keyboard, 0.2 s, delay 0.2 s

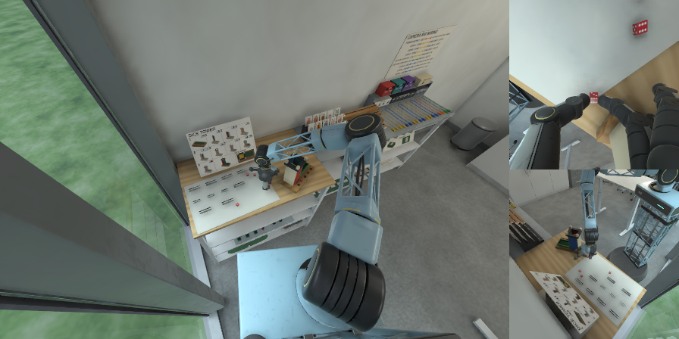R 89 1027 666, 16 99 2, 31 -7 95, 12, tips 0 -19 176, 30 106 171, 0 16 178, -30 107 170. Camera 1087, 0 80 60, 100 0 0

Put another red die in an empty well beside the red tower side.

> a3 r29 x12
